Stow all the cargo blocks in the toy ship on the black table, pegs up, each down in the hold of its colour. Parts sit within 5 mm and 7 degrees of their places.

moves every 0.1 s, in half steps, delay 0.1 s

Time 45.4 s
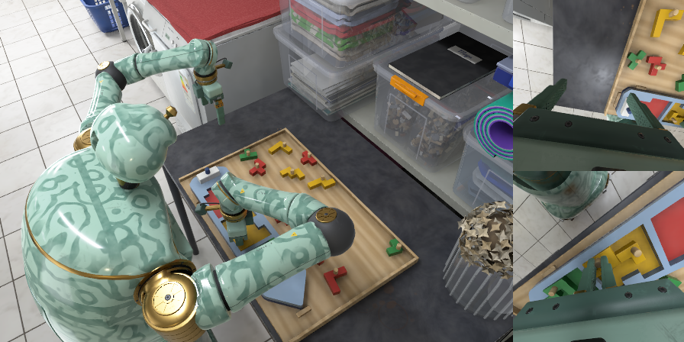C548 R473744408500600501485499599020e525668361 L451715511500600500551500414110e381675510

hold
R498496499
R498484499
R509468501
R526458503500502500500
R552464510500506500506
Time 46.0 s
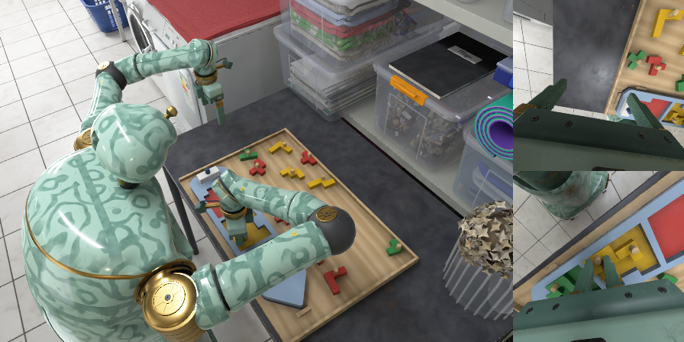C548 R474739408500600501485499599020e525664358 L451715511500600500551500414110e381675510

R584480514500512500500
R606494517500518500500
R612498519500520500500
R612498519500520500500
R609500519499518497500
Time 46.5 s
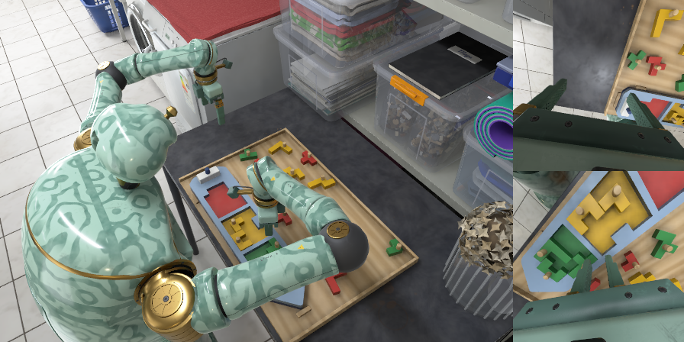C548 R499735412499600501499499600026e529662347 L452715511500600500551500414110e381675510

R611502520499518497500
R612504519501520498500
R599514516501518498500
R583526516501516498500
R556530512501512498500
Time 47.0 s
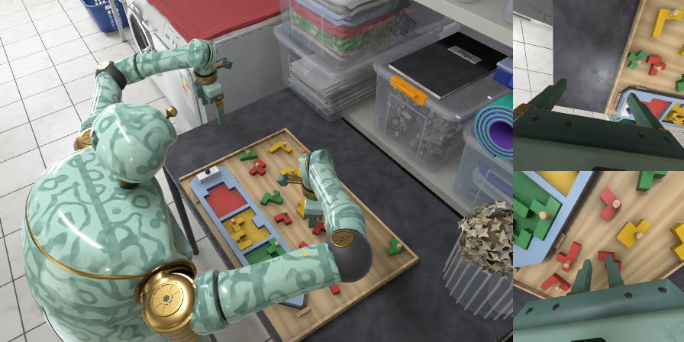C548 R528738417499600501516500599026e529666346 L452715511500600500551500414110e381675510

R529530505501508498500
R509520501
R500508500499502497500
hold
hold
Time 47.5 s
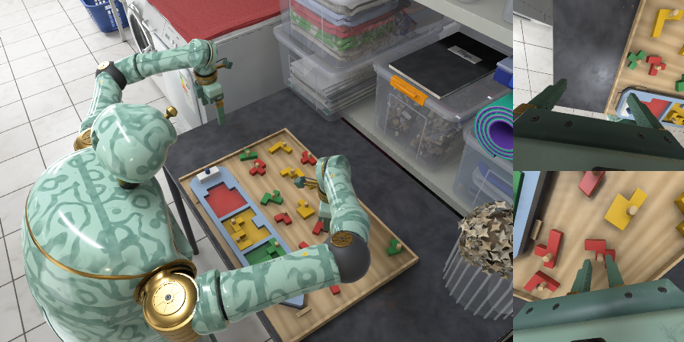C548 R534743418500600500522500598026e529669348 L451715511500600500551500414110e381675510

hold
R500510504
R501518510
R500518507
R500514500500502500475
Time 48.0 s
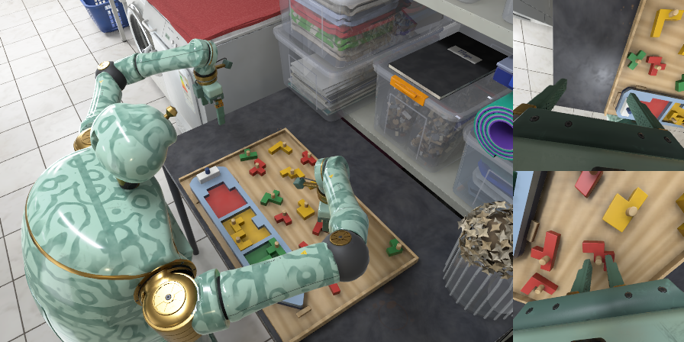C548 R534746419500600500522500598026e529671350 L452715511500600500551500414110e381675510

hold
hold
R500500500
hold
hold
hold
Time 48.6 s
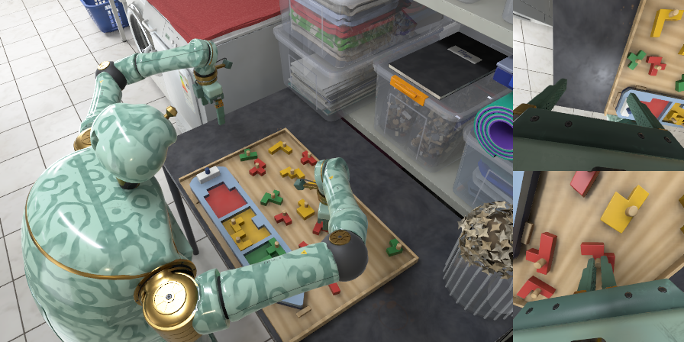C548 R534747419500600500523500597011e529671350 L451715511500600500551500414110e381675510

hold
R498498499
R500484500
R497464501
R486438501500506500500
R469424505500518500500
R438440515500544500500
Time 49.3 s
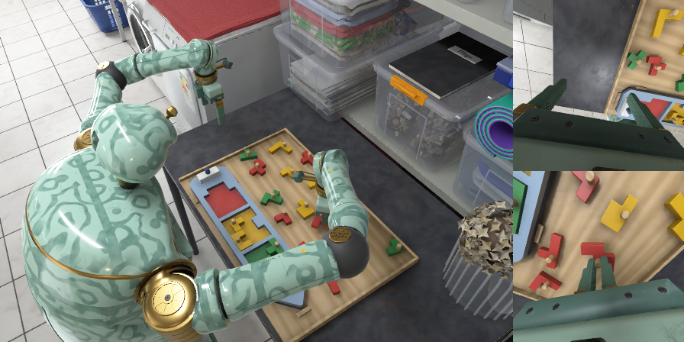C548 R531735420500600501529499596011e529664349 L452715511500600500551500414110e381675510

R409470521500570500500
R396490523500582500500e493510528
R393496526499586502500
R391498525499588502500
R393498526500588500500
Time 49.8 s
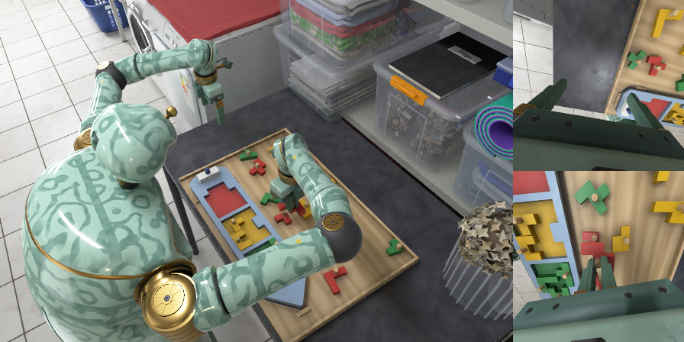C548 R504731427500600500586500550011e526665358 L452715511500600500551500414110e381675510

R395498525502586501500
R394498524502588501500
R391500525500588500500
R393500526500586500500
R398502524500584500500
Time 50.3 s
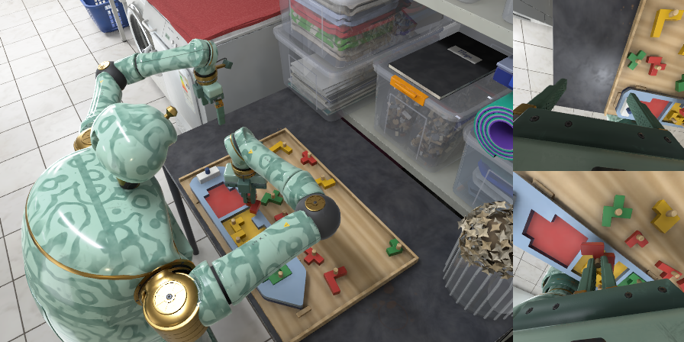C548 R475731434500600501596500471011e517671375 L451715511500600500551500414110e381675510

R406506522500578500500
R434512515502558501500
R461516507502538501500
R483510502500518500500
R496502500500506500500
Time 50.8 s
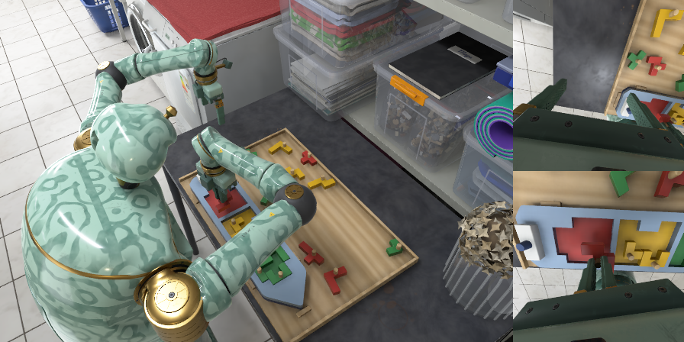C548 R459734437500600501572500430011e509677385 L452715511500600500551500414110e381675510

hold
hold
hold
R497516501
R497532501
R497534501500502500500
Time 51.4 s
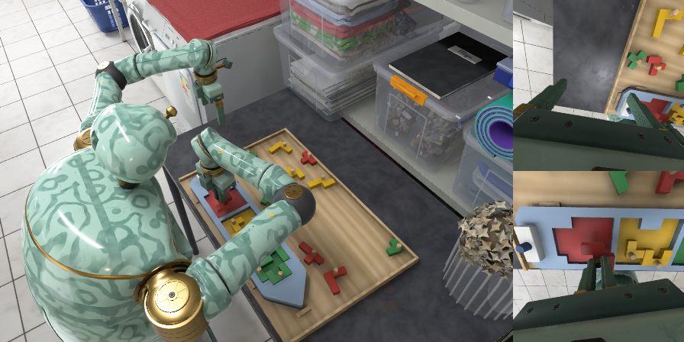C548 R459737438500600501571500430011e509679385 L451715511500600500551500414110e381675510

R497530501
R498524499e498524499
R501516498
R501508498
hold
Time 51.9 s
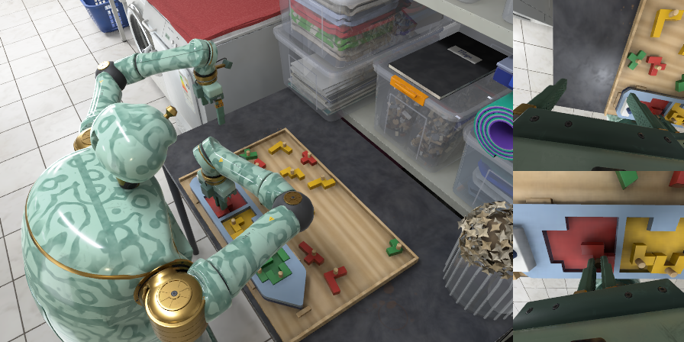C548 R459744438500600501571501429011e508684385 L452715511500600500551500414110e381675510

hold
R500500500500500500510
R500500500500500500509
R498500499
hold
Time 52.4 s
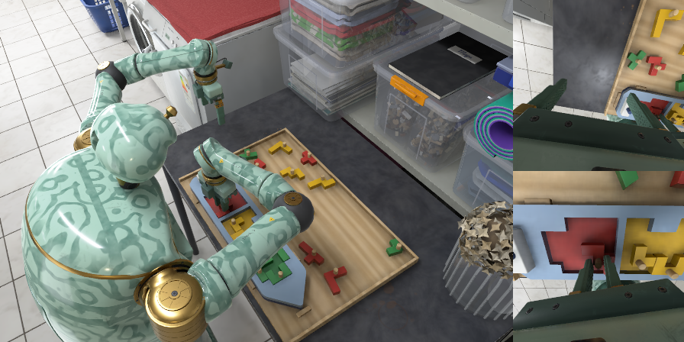C548 R459744438500600501570501429020e508684385 L451715511500600500551500414110e381675510

R498492499
R500480500
R510468494
R527458481
R551464465500504500506
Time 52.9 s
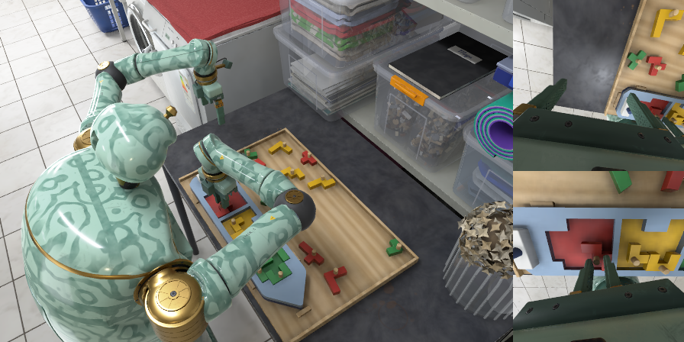C548 R461737436500600501571501429020e511680382 L451715511500600500551500414110e381675510

R575482451500510500500
R590496441499514502500
R593500439499514502500
R594500437498514499500
R593500439498514499500
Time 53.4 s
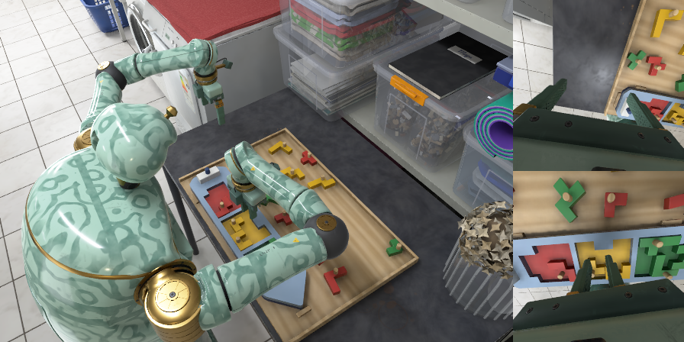C548 R485735421499600501562501421026e526678360 L452715511500600500551500414110e381675510

R595500440498514499500
R596500438498516499500
R594502437500516500500
R593504439500514500500
R586512444498512499500
